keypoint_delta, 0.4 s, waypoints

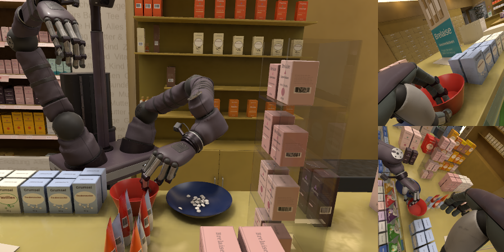R -318 24 715, 0 100 0, 73 0 -69, 114, tips 15 -24 137, 21 109 141, 4 109 141, -13 110 136, -28 111 118. L -95 339 630, -46 87 -16, 50 40 76, 2, tips 15 -33 140, 24 -50 141, 7 -50 140, -9 -37 58, -23 -36 52. Camera 374, 1 26 97, 100 -2 0

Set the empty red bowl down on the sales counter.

R500500500500500500500500500 L511480504524518535477481464t500528499i499474499m500475500r500504508l500502505
